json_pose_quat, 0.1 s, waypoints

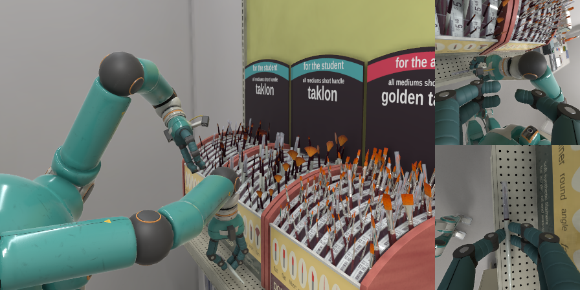R 423 297 47, -1 30 -95, 89 44 13, 3, tips 0 -10 145, 12 9 146, -12 10 146. L 353 317 291, 50 -52 -69, 8 -77 64, 19, tips 0 19 129, 12 -17 130, -12 -17 130. Camera 564 -833 520, -14 98 -15, 99 14 -2
{"right": {"position": [0.423, 0.297, 0.047], "rotation": [0.082, -0.513, -0.845, -0.127], "gripper": 0.003, "thumb": [0.000, -0.010, 0.145], "index": [0.012, 0.009, 0.146], "middle": [-0.012, 0.010, 0.146]}, "left": {"position": [0.353, 0.317, 0.291], "rotation": [0.318, 0.912, 0.122, 0.231], "gripper": 0.019, "thumb": [0.000, 0.019, 0.129], "index": [0.012, -0.017, 0.130], "middle": [-0.012, -0.017, 0.130]}}

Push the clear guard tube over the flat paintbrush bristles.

{"right": {"position": [0.428, 0.300, 0.034], "rotation": [0.082, -0.514, -0.845, -0.127], "gripper": 0.000, "thumb": [0.000, 0.004, 0.137], "index": [0.012, -0.003, 0.140], "middle": [-0.012, -0.005, 0.139]}, "left": {"position": [0.354, 0.318, 0.290]}}
